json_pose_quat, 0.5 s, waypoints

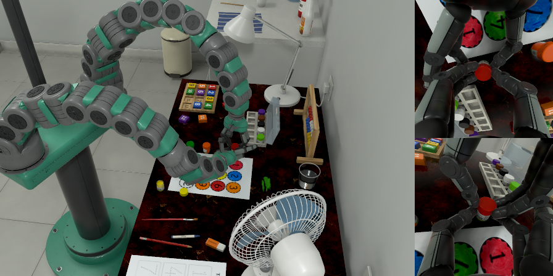R 635 304 772, -11 92 -37, 92 23 30, 56, tips 0 -19 145, 12 89 139, -12 18 147. L 635 308 790, 0 0 -100, -99 -12 0, 20, tips 0 20 144, 12 -17 145, -12 -18 145. Camera 1146 -693 1826, -40 63 -67, 84 54 0
{"right": {"position": [0.635, 0.304, 0.772], "rotation": [0.350, -0.441, -0.702, -0.437], "gripper": 0.056, "thumb": [0.000, -0.019, 0.145], "index": [0.012, 0.089, 0.139], "middle": [-0.012, 0.018, 0.147]}, "left": {"position": [0.635, 0.308, 0.790], "rotation": [0.002, -0.748, 0.663, -0.001], "gripper": 0.020, "thumb": [0.000, 0.020, 0.144], "index": [0.012, -0.017, 0.145], "middle": [-0.012, -0.018, 0.145]}}

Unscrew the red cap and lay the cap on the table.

{"right": {"gripper": 0.057, "thumb": [0.000, -0.020, 0.145]}, "left": {"position": [0.636, 0.306, 0.789], "rotation": [0.002, -0.980, 0.200, -0.001], "gripper": 0.005, "thumb": [0.000, -0.008, 0.131], "index": [0.012, 0.004, 0.137], "middle": [-0.012, 0.006, 0.134]}}
